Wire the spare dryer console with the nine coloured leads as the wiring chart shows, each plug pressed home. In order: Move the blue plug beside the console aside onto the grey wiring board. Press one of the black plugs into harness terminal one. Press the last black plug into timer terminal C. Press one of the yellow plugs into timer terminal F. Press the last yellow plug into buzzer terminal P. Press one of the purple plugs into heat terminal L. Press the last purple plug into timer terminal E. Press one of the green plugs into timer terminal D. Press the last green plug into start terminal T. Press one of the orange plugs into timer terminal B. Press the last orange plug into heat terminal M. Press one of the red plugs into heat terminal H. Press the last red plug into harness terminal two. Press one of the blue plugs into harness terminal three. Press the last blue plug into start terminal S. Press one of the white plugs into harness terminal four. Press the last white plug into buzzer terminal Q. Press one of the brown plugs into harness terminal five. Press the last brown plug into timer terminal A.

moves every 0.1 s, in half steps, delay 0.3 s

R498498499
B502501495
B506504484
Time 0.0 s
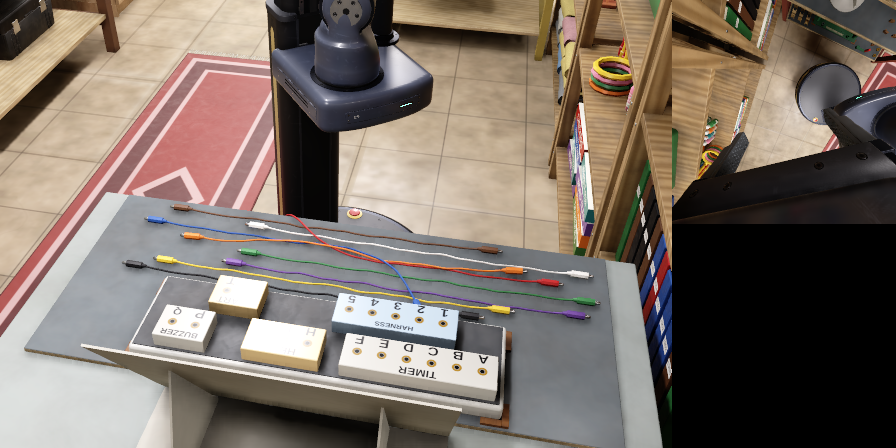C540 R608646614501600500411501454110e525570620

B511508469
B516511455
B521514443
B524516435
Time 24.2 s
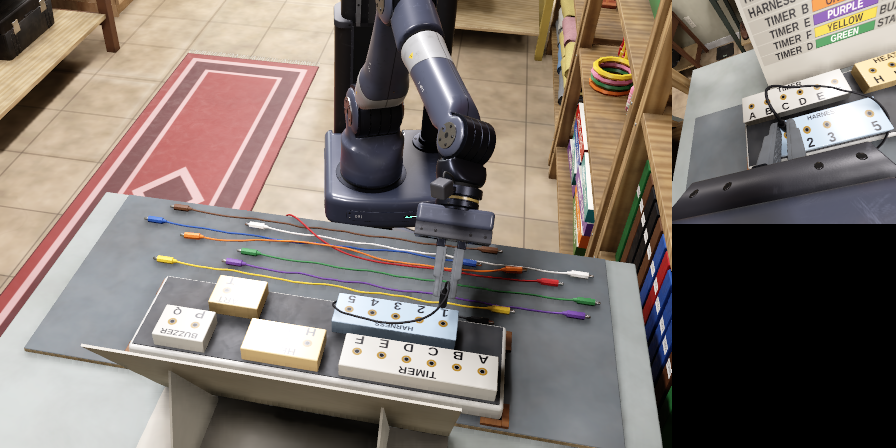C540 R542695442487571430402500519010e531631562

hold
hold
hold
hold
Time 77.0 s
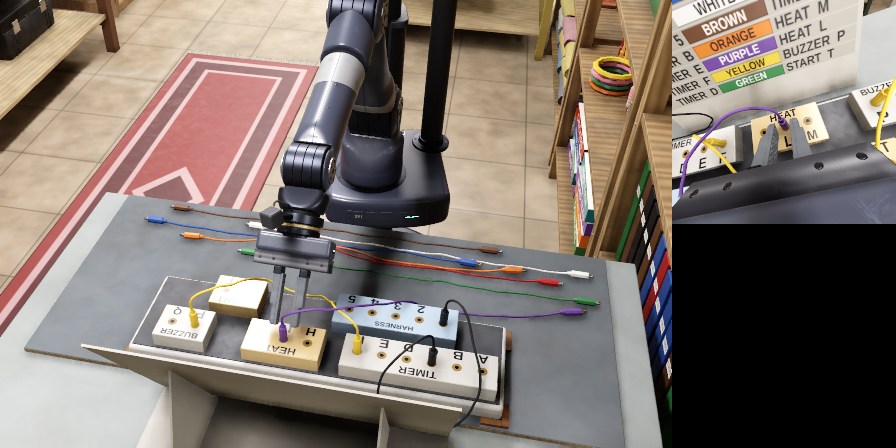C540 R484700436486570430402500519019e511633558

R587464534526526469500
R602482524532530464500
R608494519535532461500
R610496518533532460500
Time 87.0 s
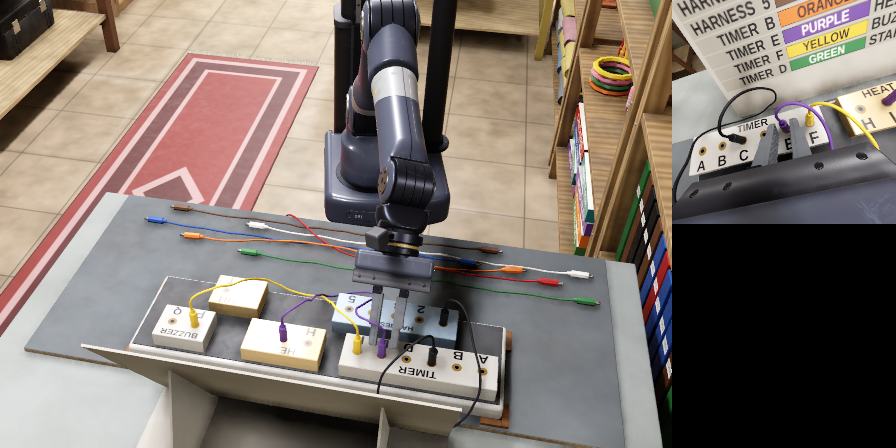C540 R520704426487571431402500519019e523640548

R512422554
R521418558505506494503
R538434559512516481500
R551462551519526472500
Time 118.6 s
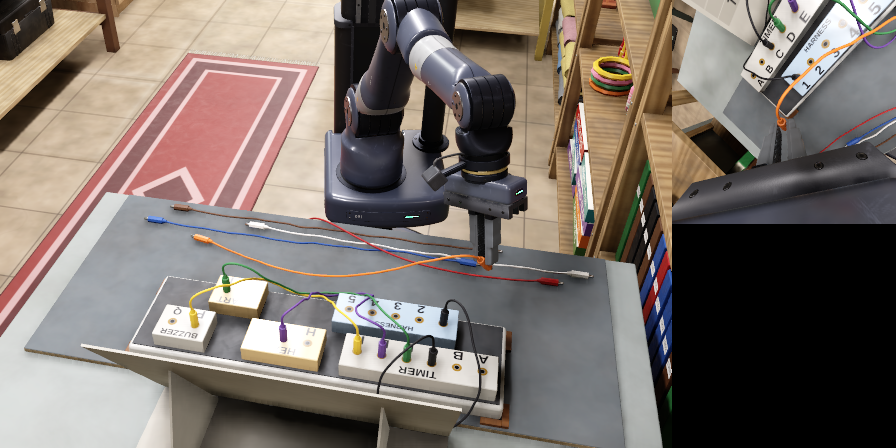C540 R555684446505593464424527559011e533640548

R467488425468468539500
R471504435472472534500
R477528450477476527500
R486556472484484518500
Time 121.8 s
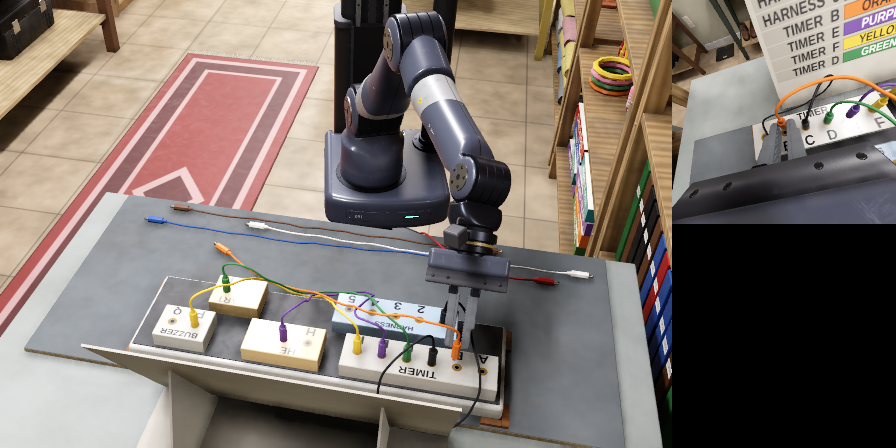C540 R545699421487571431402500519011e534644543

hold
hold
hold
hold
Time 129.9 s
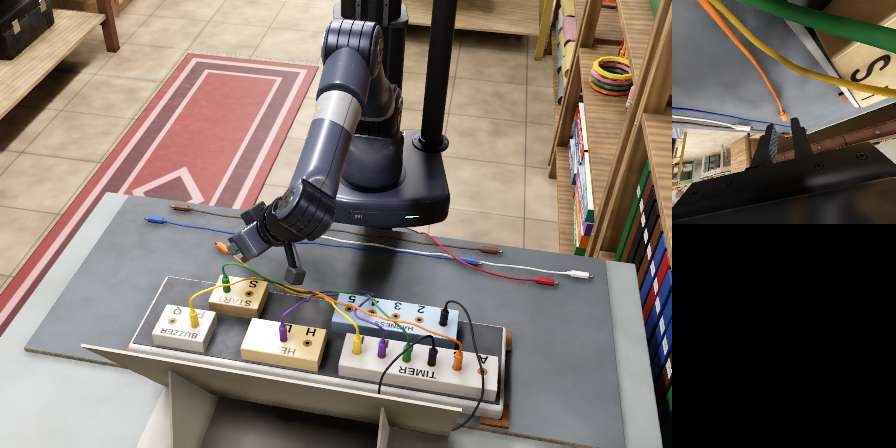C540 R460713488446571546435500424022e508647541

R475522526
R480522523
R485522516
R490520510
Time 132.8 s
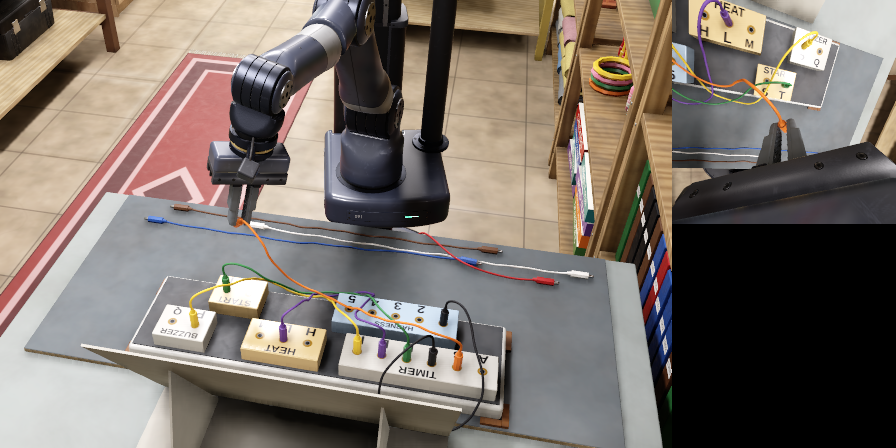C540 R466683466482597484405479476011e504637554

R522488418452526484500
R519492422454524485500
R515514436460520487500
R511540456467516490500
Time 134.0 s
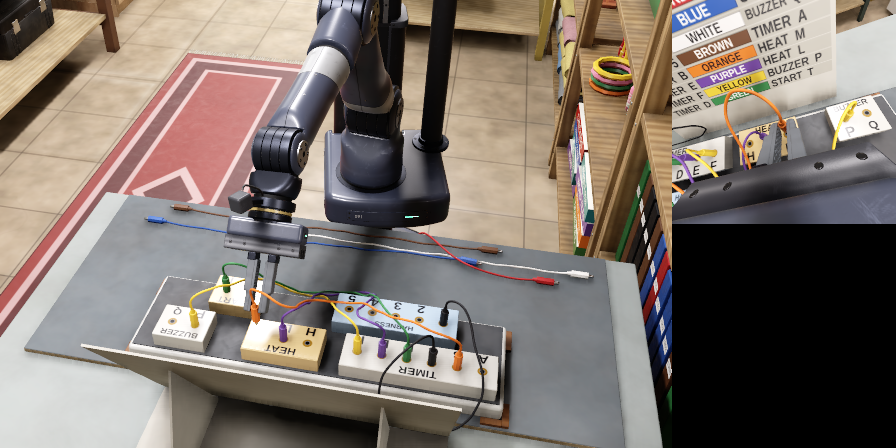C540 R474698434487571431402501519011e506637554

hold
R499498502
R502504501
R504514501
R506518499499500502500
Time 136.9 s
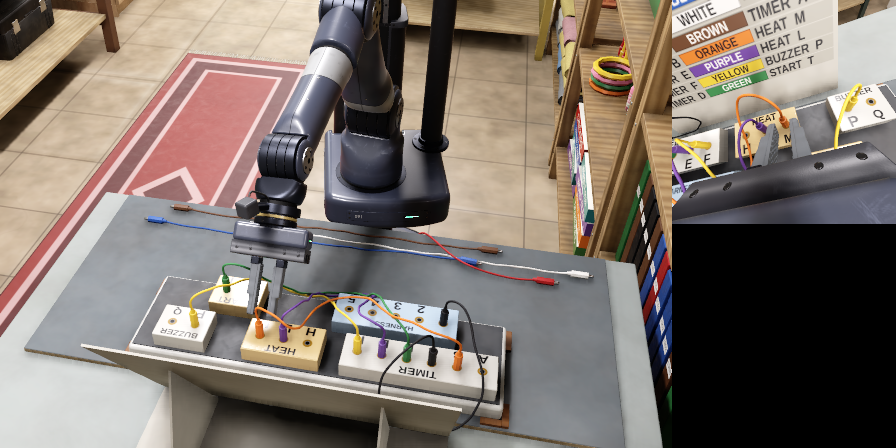C540 R476698439487571431402500519019e507634558

R579466552520526470500
R591484546525532464500
R597492544526534462500
R599496542527534461500
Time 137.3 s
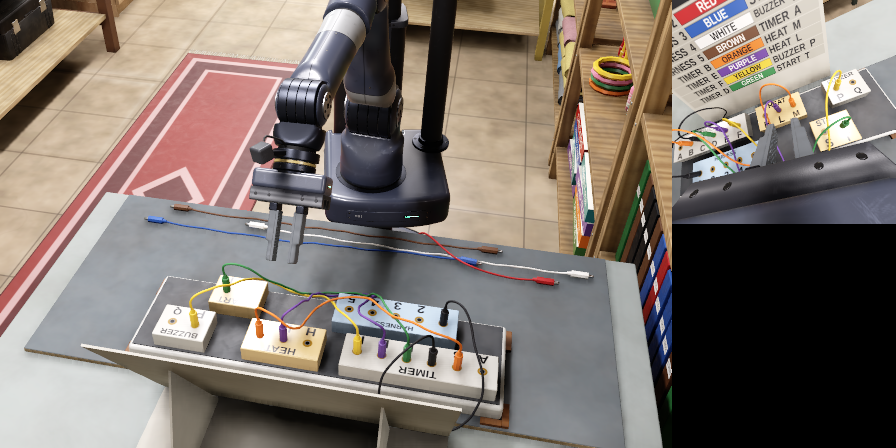C540 R487684452489578439406511531022e513628570

R601496542526534459500
R601498542526534459500
R603498543526534459500
R604500541527534461500
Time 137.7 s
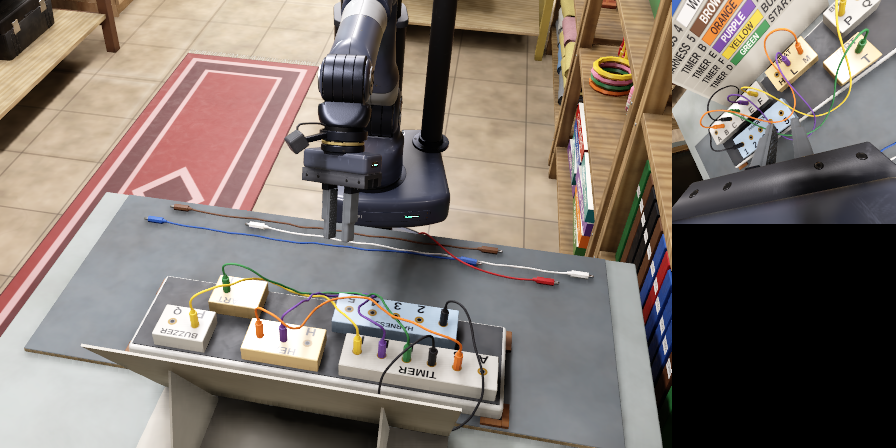C540 R509683461501590457423528557022e517627571

R603500540527532461500
R605502540527534458500
R604504541526534459500
R603504540526534459500
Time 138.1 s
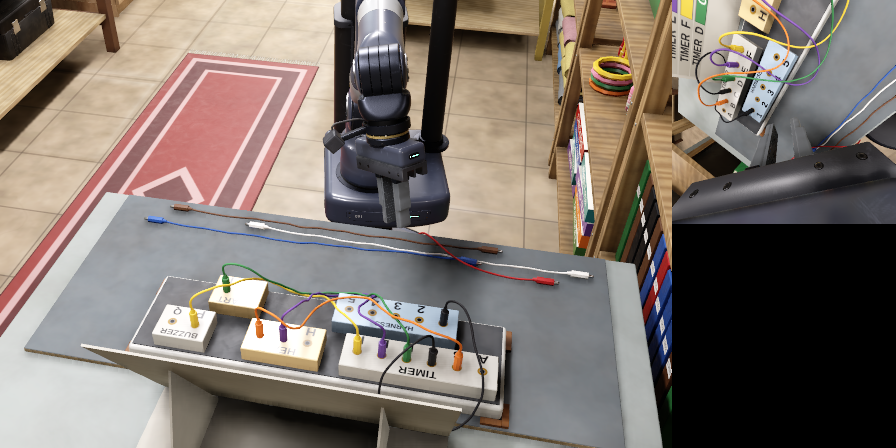C540 R532683471519594472450534580022e521627571

R605510537527534458500
R601522532526534459500
R593544523525532461500
R580570510522528464500
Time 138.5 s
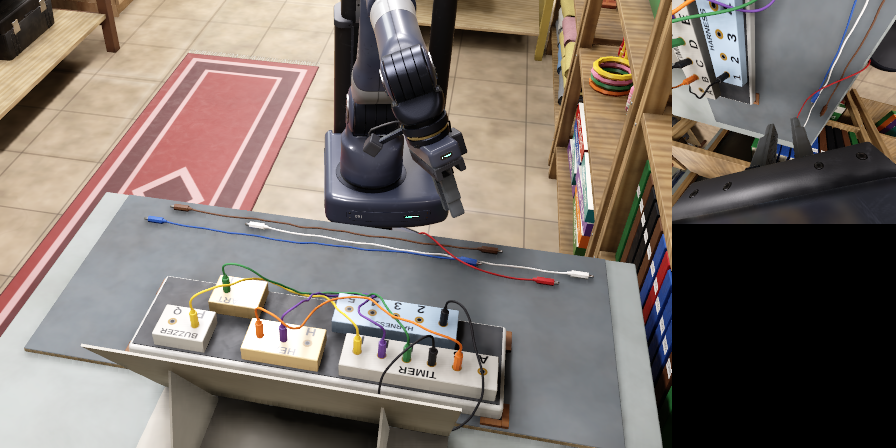C540 R554684479542589483483527595022e523626573

R567590501523526467500
R554596495519524472500
R540584493514520478500
R529564495510514483500
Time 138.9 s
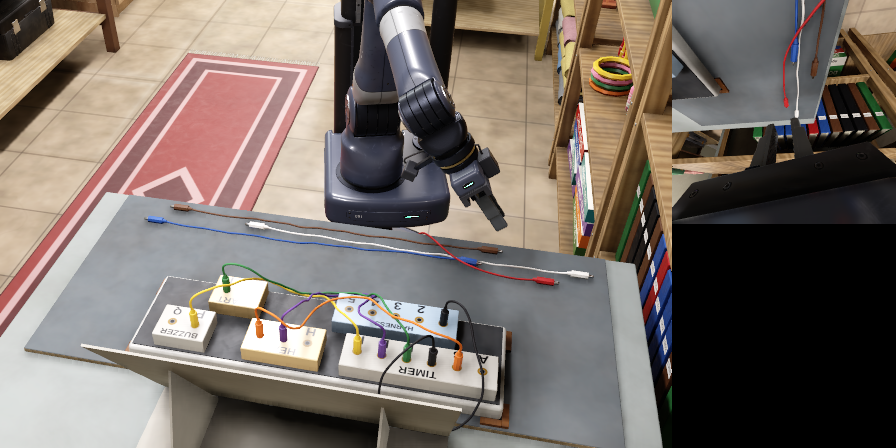C540 R572698482561578486509510599022e525627570

R515538496506508489500
R506516499
hold
hold
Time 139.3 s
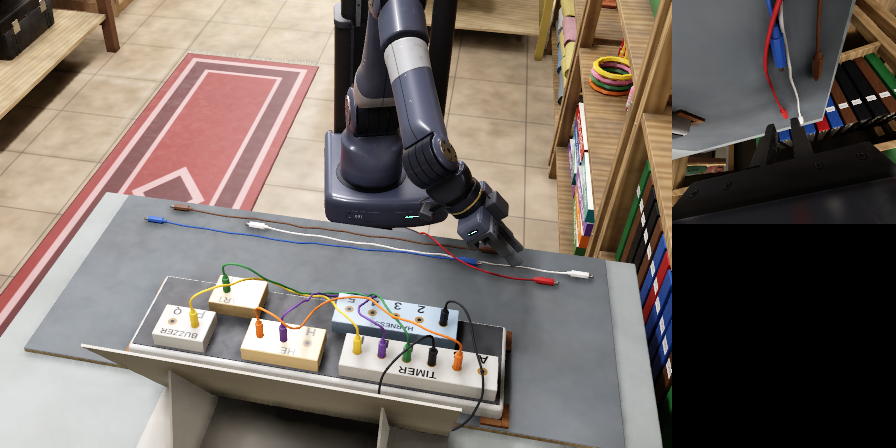C540 R579712481569571485521500598022e527631563

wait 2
R514504498
R529510495
R539516492
R539520492
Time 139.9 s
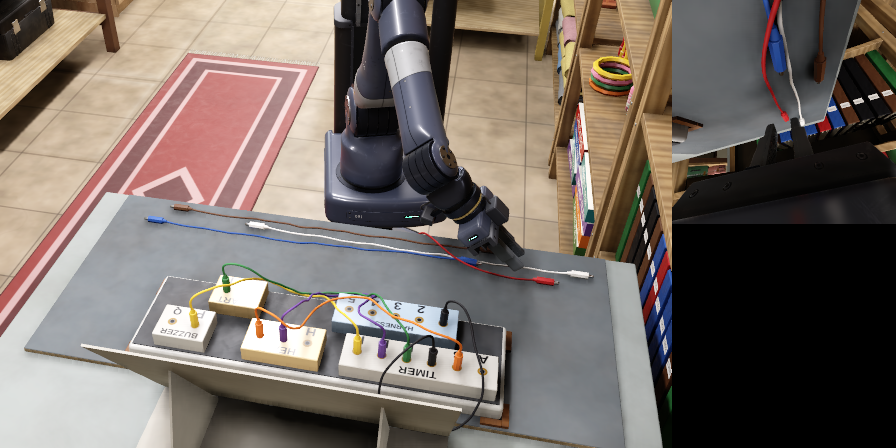C540 R580713480569571485521500598022e528631562

R532522494
R522522494
R514520498
R508518499
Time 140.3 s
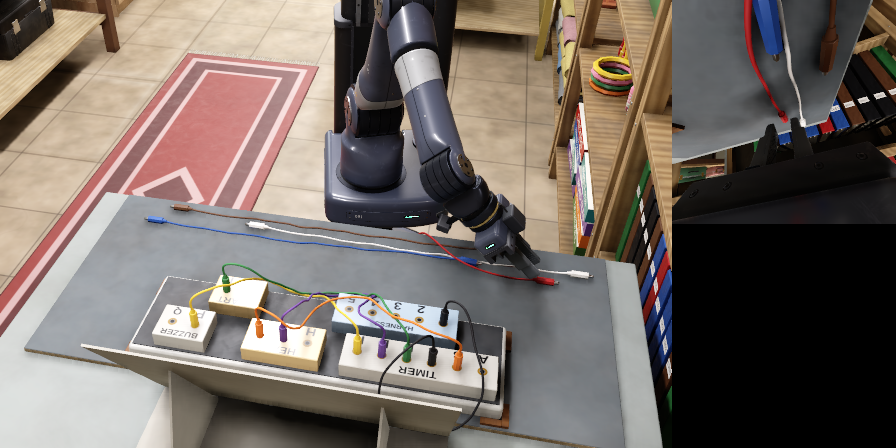C540 R588717479569571485521499598022e531633558

R504510501
hold
hold
R499502502500500500478
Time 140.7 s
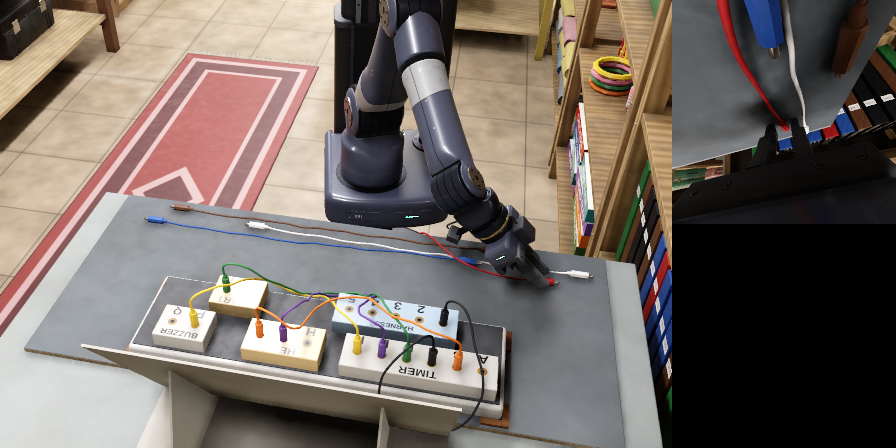C540 R591721478569571485521500598021e533635556

hold
hold
hold
hold
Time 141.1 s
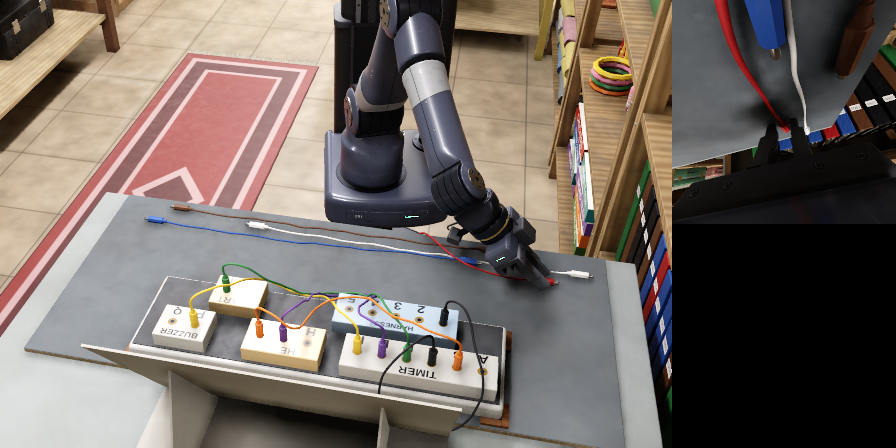C540 R591721478569571485521500598011e533635556

hold
hold
R489478504
R478456503499496504500
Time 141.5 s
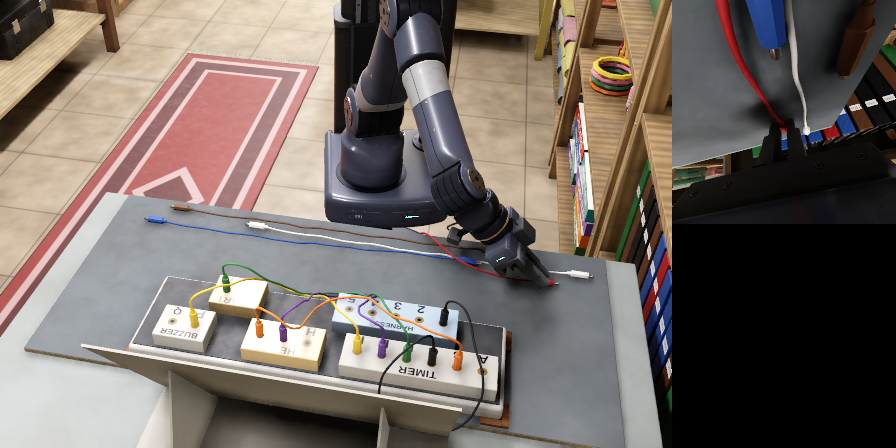C540 R591721478569570485521500598011e533635556

R455440493492488514500
R435438483483478525500
R421436475479472532500
R416440472475468536500
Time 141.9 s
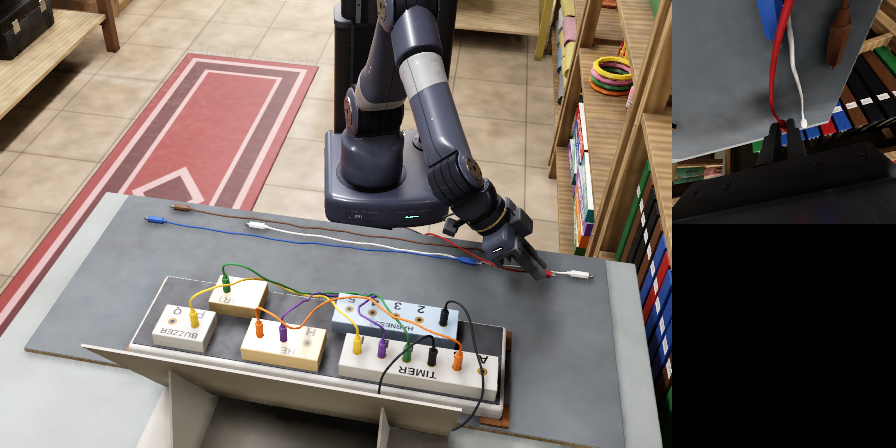C540 R586713477566574486517504598011e530633559

R415440470475468539500
R413438469475468539500
R413442466475466539500
R411446465475466539500
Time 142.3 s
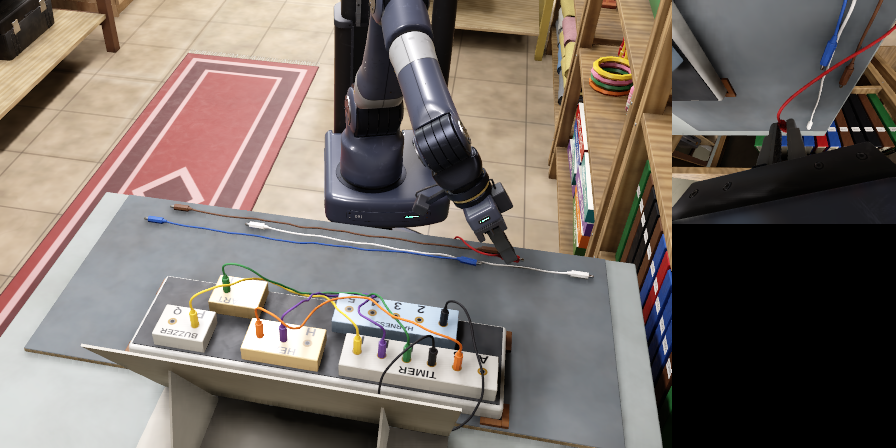C540 R568700471548586485491522597011e527631562

R409454461474468538500
R405464456473468539500
R399474451474466541500
R399482448475466539500
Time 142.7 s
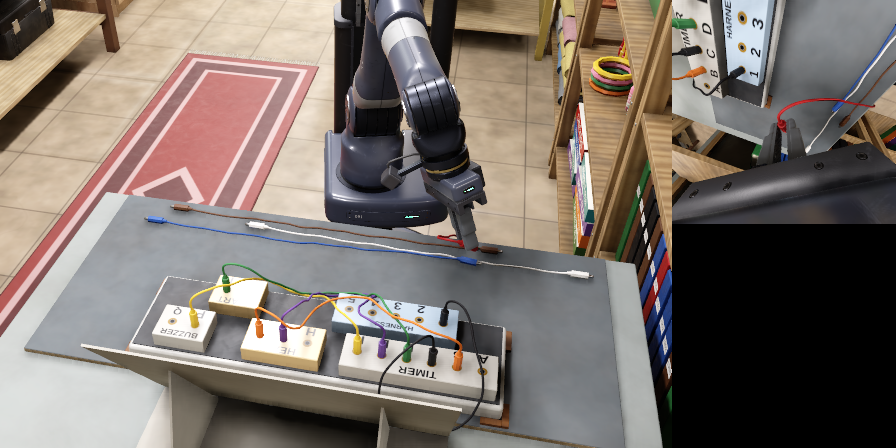C540 R549688463527593477459533585011e525631561

R400486447474468538500
R397488444473466539500
R399488444473466539500
R401486445474468538500
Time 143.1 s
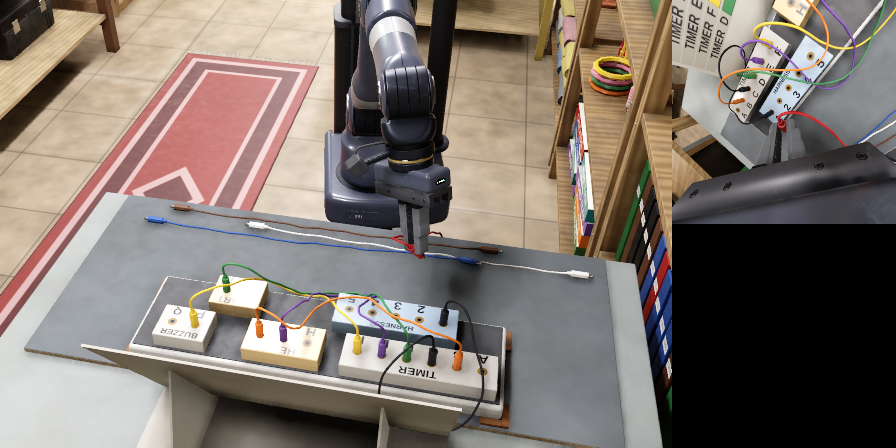C540 R527684452506592462430531564011e521633558

R401484445474468538500
R403490446474468538500
R421510455477472533500
R444534468481478526500
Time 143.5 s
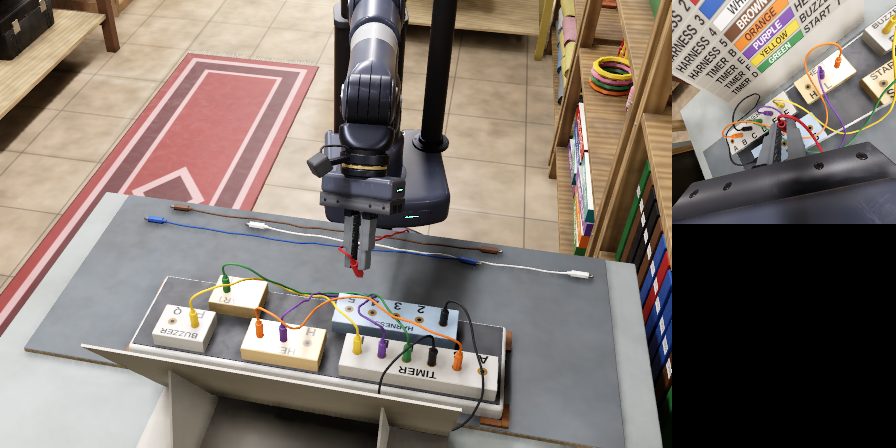C540 R505681439492583445409517539011e516634556

R472560481488486516500
R492576494493492510500
R500568500496496505500
R500548503498498503500
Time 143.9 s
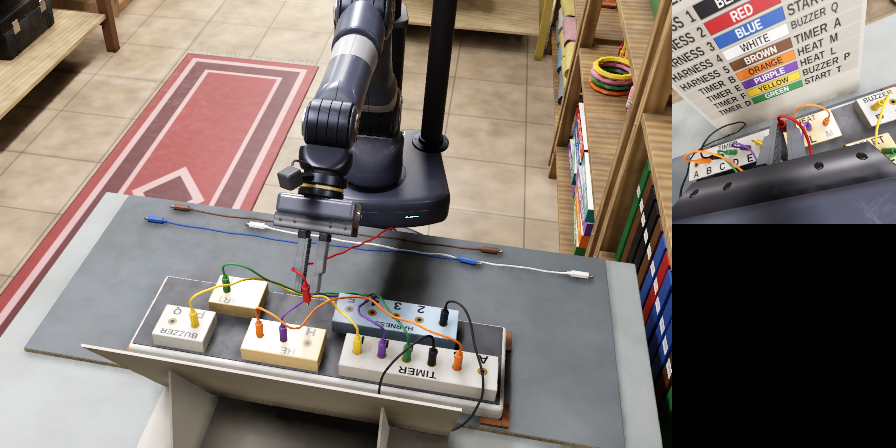C540 R491688431487573433402502521011e513636554

R500524503
hold
R500500503
hold
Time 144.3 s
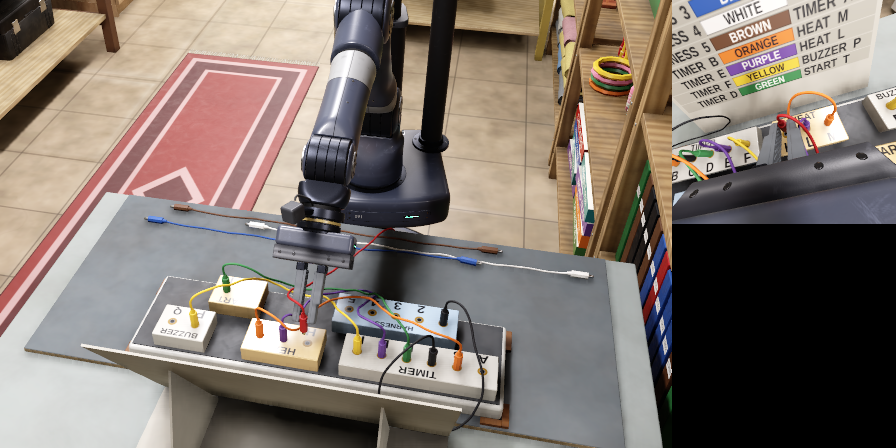C540 R491699431486571431402500519011e513637553

hold
hold
hold
hold
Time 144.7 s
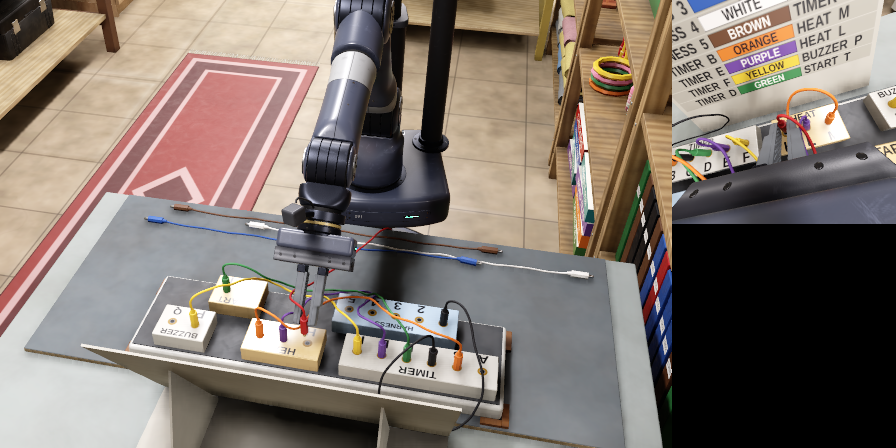C540 R492699431486571431402500519011e513637553

hold
hold
hold
hold
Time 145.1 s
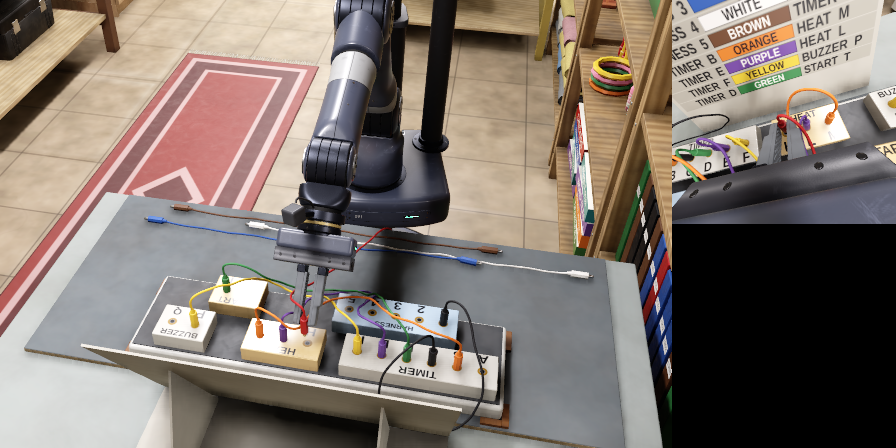C540 R492699431486571431402500519011e513637553

hold
R504508501
R507516500
R504520501
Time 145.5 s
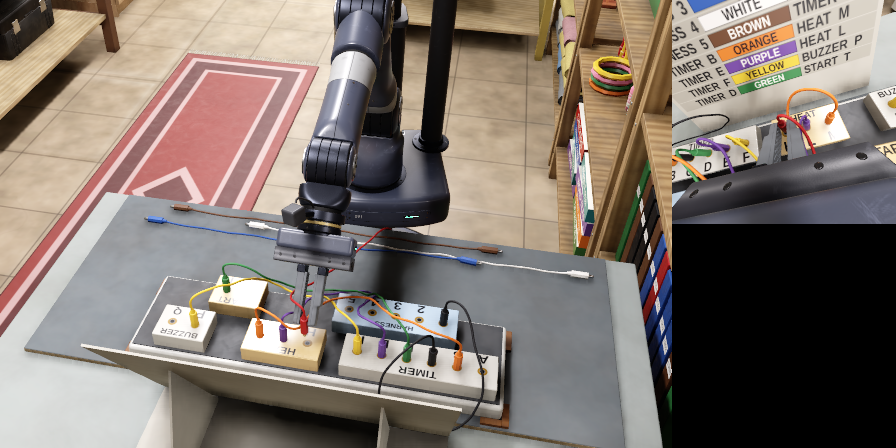C540 R492699431486571431402500519011e513637553

R502520501
R502520501
R500522503
R500526503
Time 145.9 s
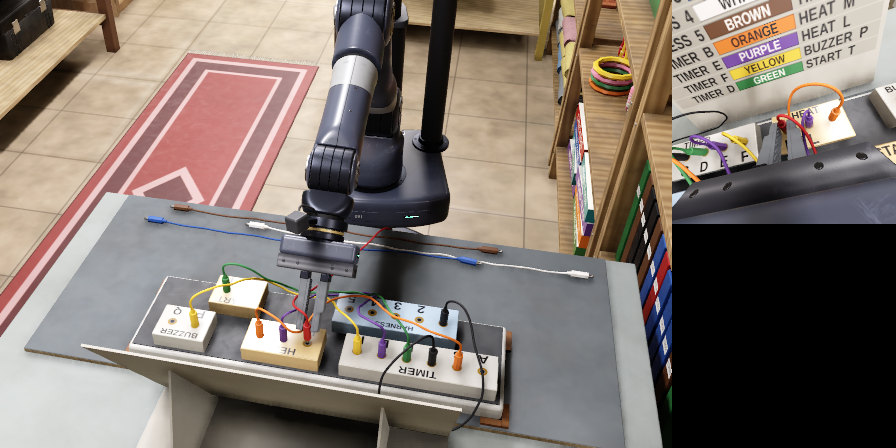C540 R493703431486571431402500519011e513637552

R500528503
R500528503
R500518503
R500512503
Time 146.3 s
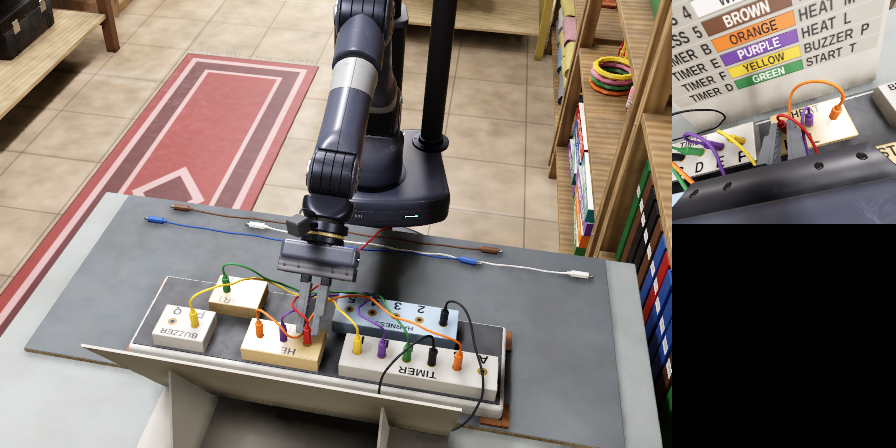C540 R493705431486569429402500519011e513637551

R500504503
R500498503
R500494503
hold
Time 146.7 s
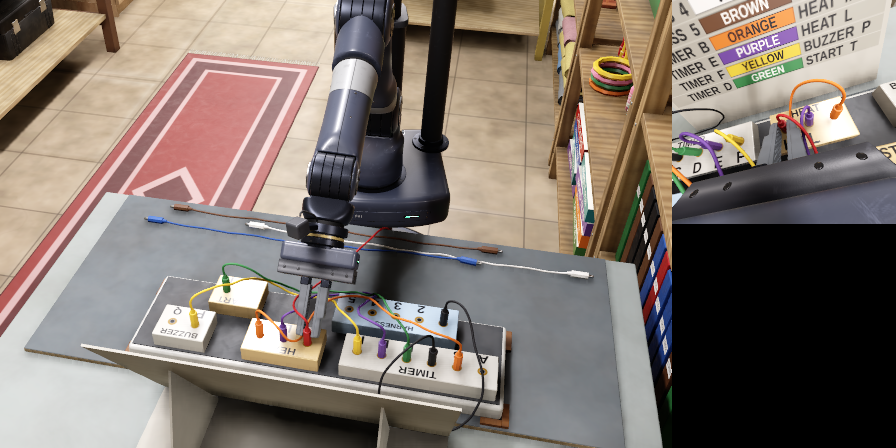C540 R493705431486570430402500519011e513637551

hold
R500494503498500499510
R500494503498500499508
hold
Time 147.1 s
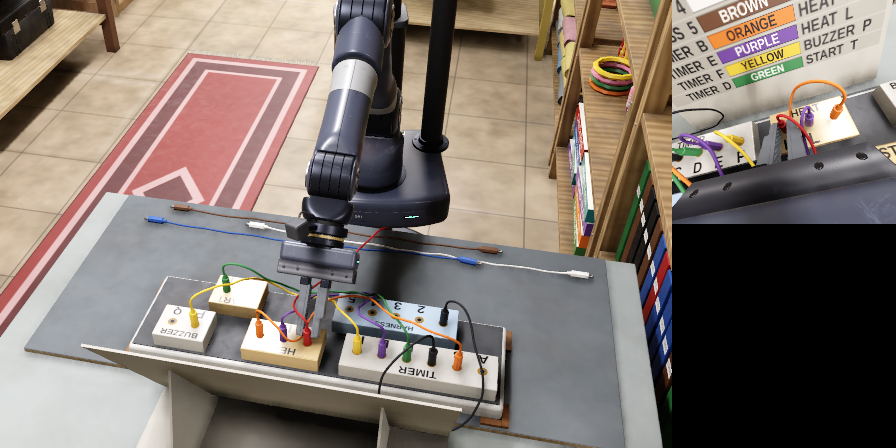C540 R493705431486571431402500519011e513638551

hold
R502490511
R505472526
R507446543
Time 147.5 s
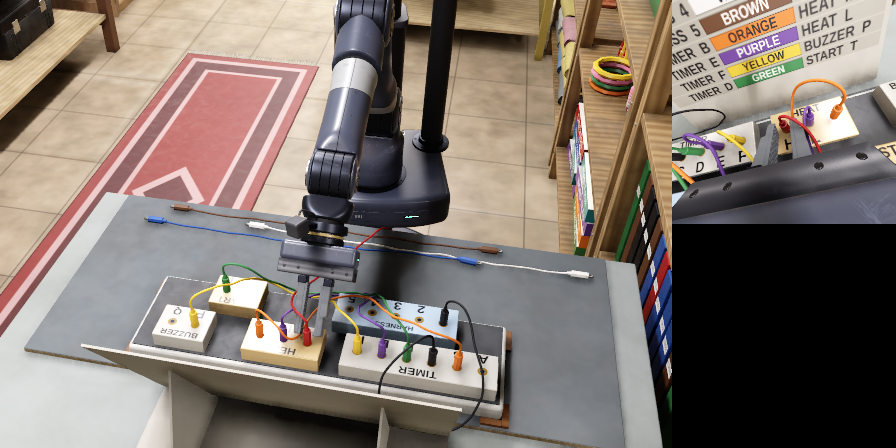C540 R493704431486571430402500519019e513637551

R511422556
R518418572500502500505
R532436590503508500500
R543462603503516500500
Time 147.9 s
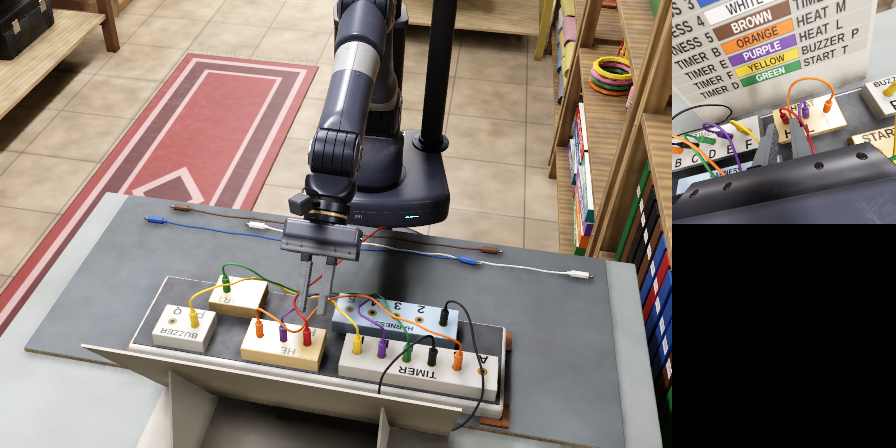C540 R494694439486570430402500519019e514631561

R551484611502520501500
R554496614502520501500
R557500616500522500500
R557504616500522500500
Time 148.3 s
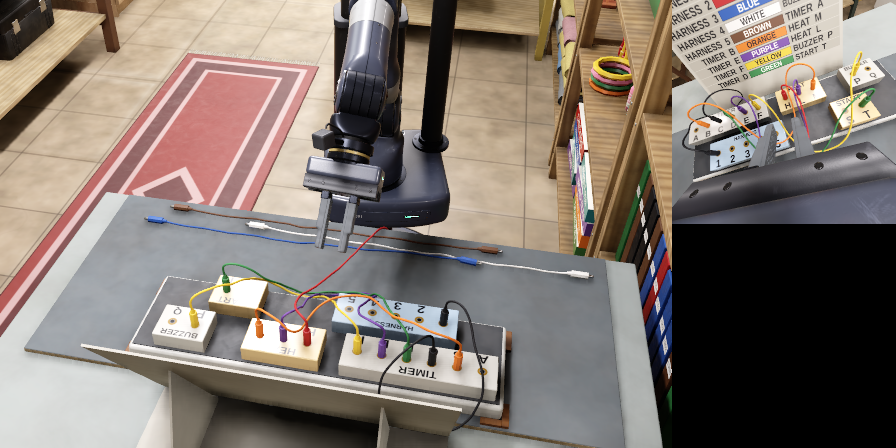C540 R503684461479571433404500529024e520623583

R557512613502522501500
R554520611503522500500
R554530608503522500500
R550542603502524501500
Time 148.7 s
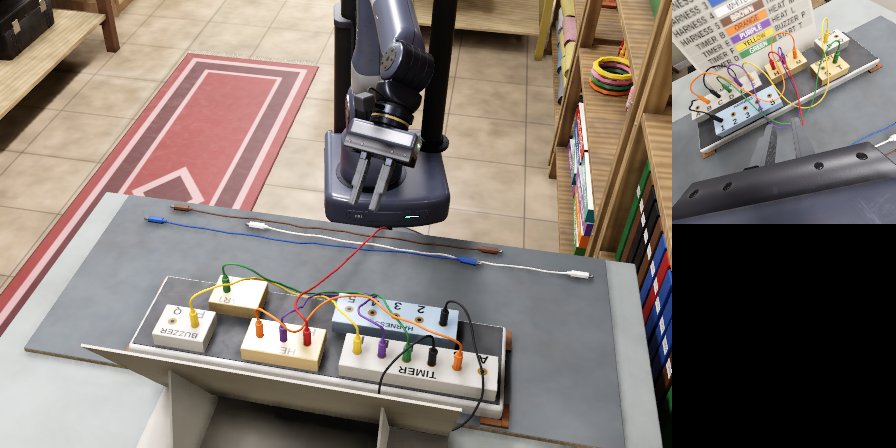C540 R516685486468571437410499544024e521621604

R548552599502524501500
R546564592501522498500
R540574580501520498500
R532586564503518500500
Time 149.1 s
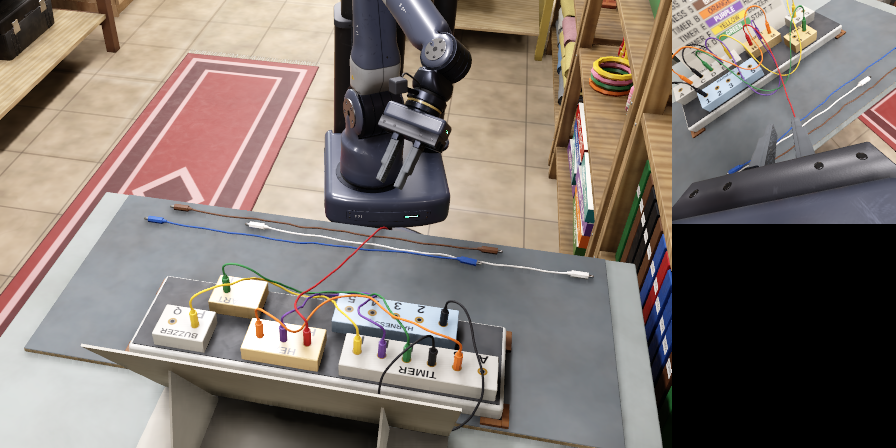C540 R527694509458571444419498559024e516622613

R525596547503514500500
R516604532502510501500
R508606519
R503604510501502498500
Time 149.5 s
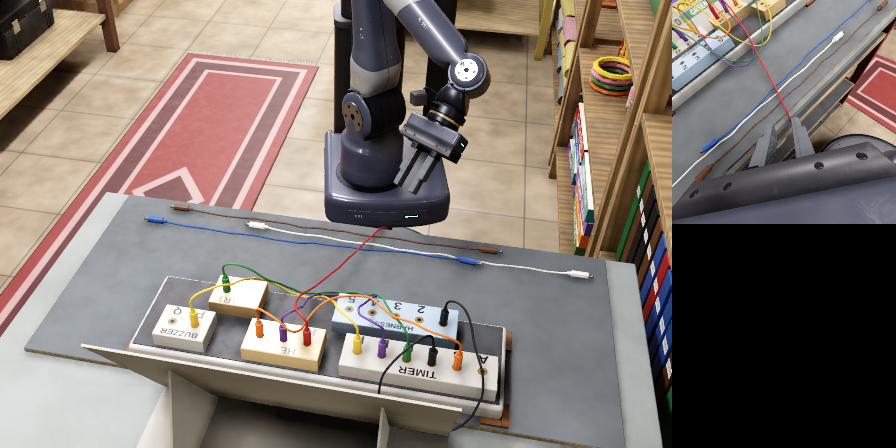C540 R534712524451571450428498569024e519621605

R501600506501502498500
R501586506501502498500
R499564504
R499538502
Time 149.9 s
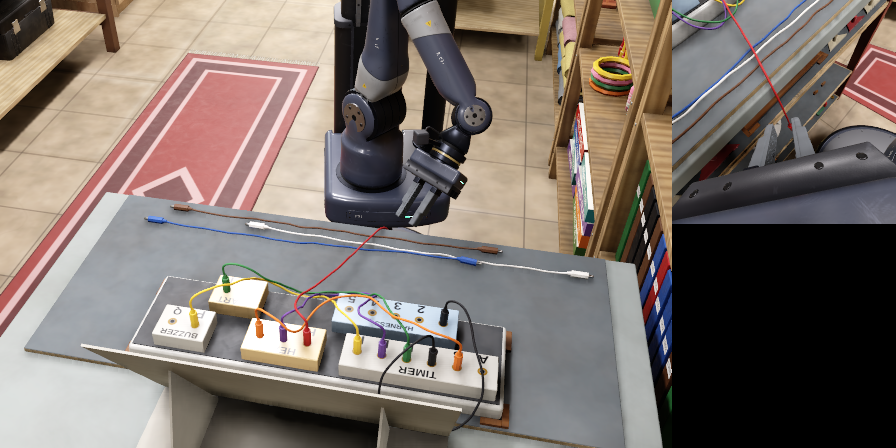C540 R536735527449571452430498571024e533623589

R499514502
hold
hold
hold
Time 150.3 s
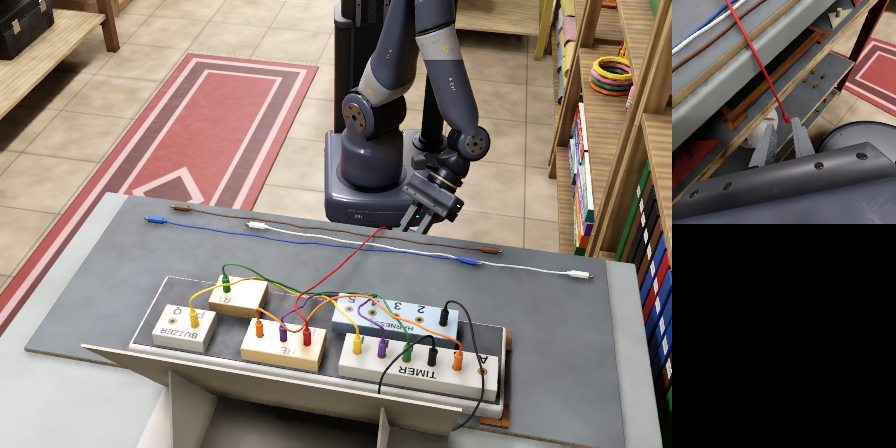C540 R536745527449572453430498572024e541626581

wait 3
R498500499
hold
R498500499
hold
hold
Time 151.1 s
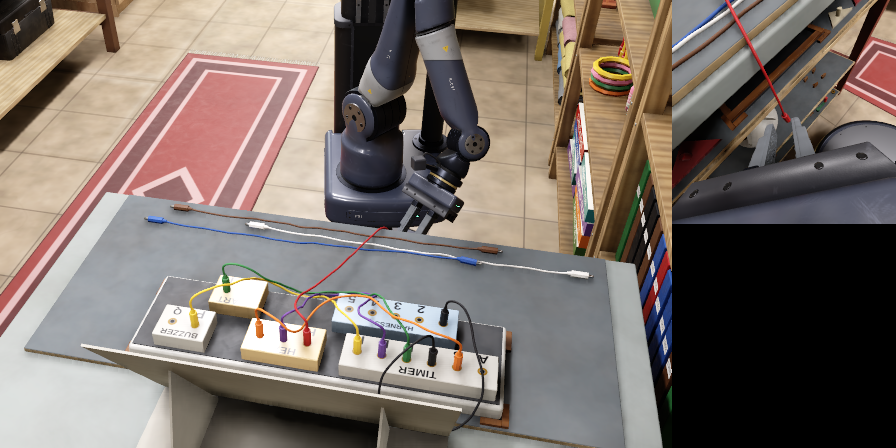C540 R536745527449572453430498572024e541626581

R497516498503500500497
R492532494507500500500
R489542492509500502500
R484544491507500500500
R484536488506500499500
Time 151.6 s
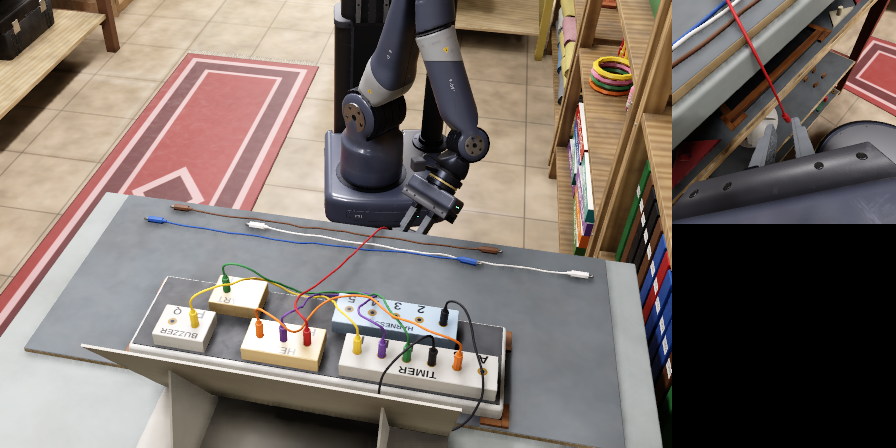C540 R535747527449572454430497572021e543628577

R482526487504500501500
R482518487
R486512489
R492504494
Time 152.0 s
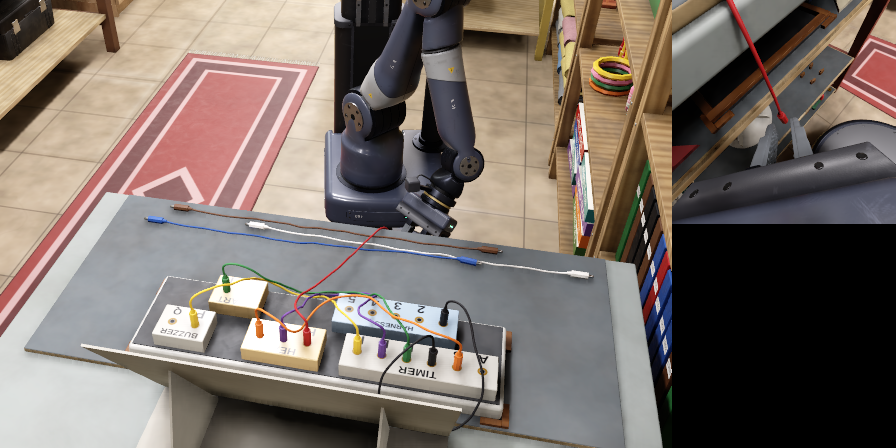C540 R532756524448574458431492571021e547632568

hold
hold
R499500502500500500479
hold
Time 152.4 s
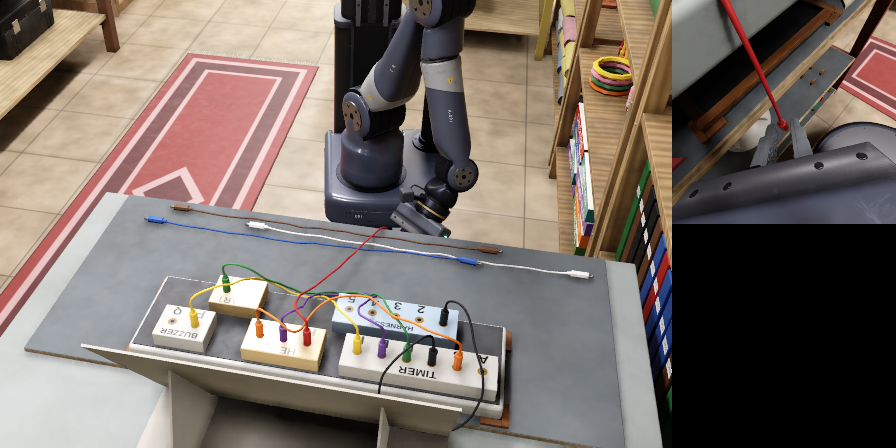C540 R530758522448574458430492571021e547633566

hold
R498498499
hold
hold
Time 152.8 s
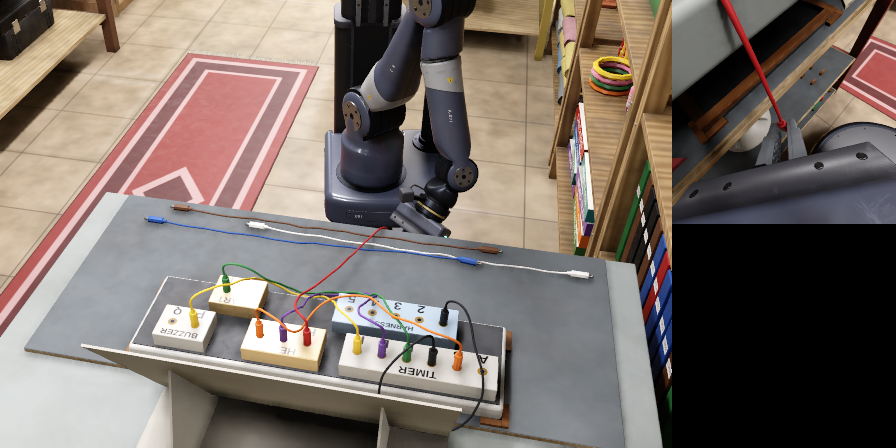C540 R530758522448574458430492571011e547633566

hold
R500476503
R499448504
R498424506
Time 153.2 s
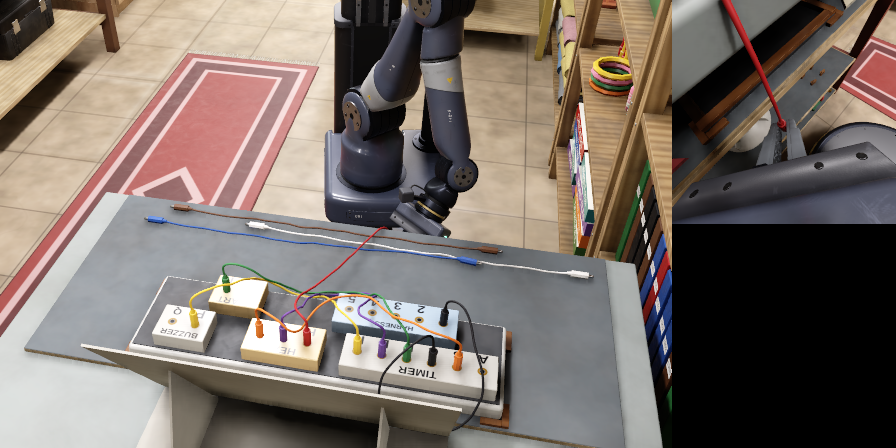C540 R530758522448574458430492571010e546633566

R499408504
R501402506
R500400507
R498400506
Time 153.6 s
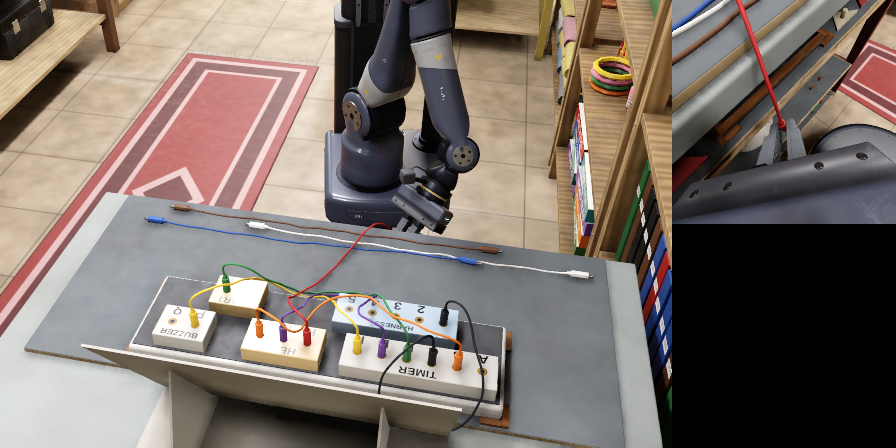C540 R530742523448575458430492571010e536625581

R499400504
R500400500
R501402496500498500500
R503402477498494499500
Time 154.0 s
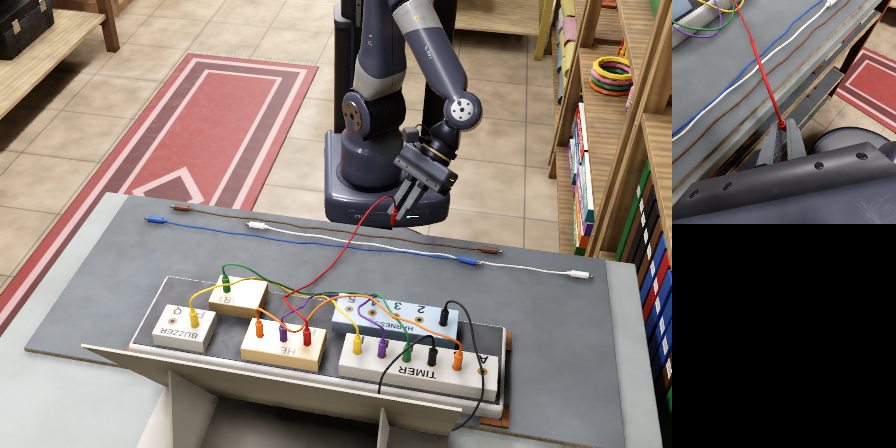C540 R530720524449575458430492571010e522621601

R502406454497490500500
R506420426497486500500
R507434405497482500500
R506446392496478499500
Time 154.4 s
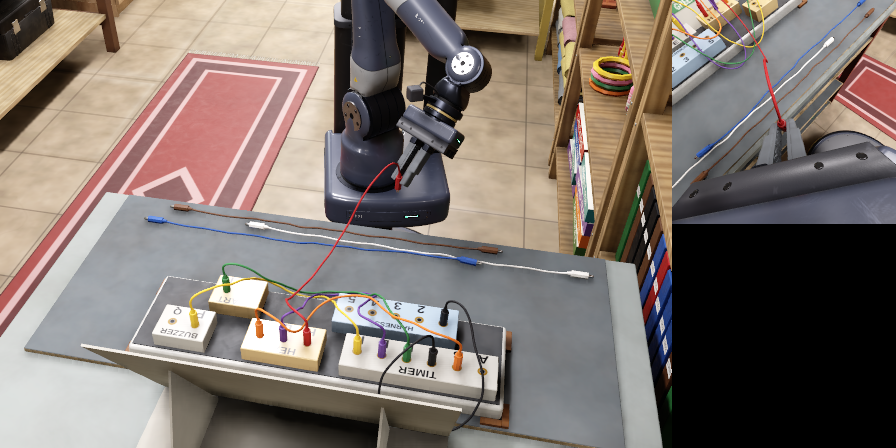C540 R531698519451575455427493568010e516622610

R506456389496478499500
R507464382496476499500
R505472378494474498500
R503478374494472498500
